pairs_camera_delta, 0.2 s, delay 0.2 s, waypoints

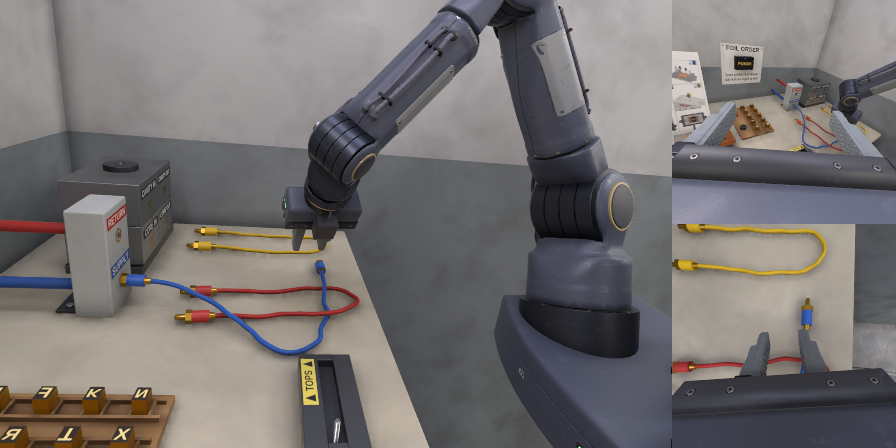R -45 31 707, -24 57 79, 96 0 30, 33. L 172 -19 179, -87 -17 46, 49 -33 81, 110. Base. Camera 348, 10 -94 -33

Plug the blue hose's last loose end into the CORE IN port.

R: position x=+24 y=+12 z=+21 rotation rx=-0.6 ry=+8.1 rz=+2.2 | L: position x=+0 y=+0 z=+0 | base forward=+0 left=+0 turn_left=+0.0
